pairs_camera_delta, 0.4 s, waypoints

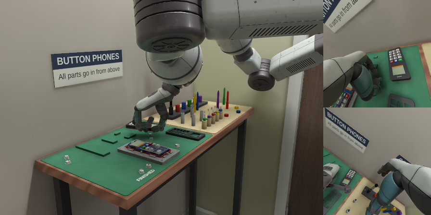R 80 -189 1068, 1 97 25, -87 -12 47, 119, tips 21 -14 152, 30 130 154, 6 130 155. L -41 89 965, 1 97 25, 100 -1 2, 0, tips 24 -43 134, 27 -73 136, 9 -54 92. Camera 1146, -1 -97 -25

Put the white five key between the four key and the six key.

R: position x=+0 y=+0 z=+0 | L: position x=+0 y=+11 z=+7 rotation rx=+0.1 ry=+0.0 rz=+0.0 grip=-1 thumb thumb_x=+0 thumb_y=+0 thumb_z=+0 middle middle_x=+0 middle_y=+0 middle_z=+0
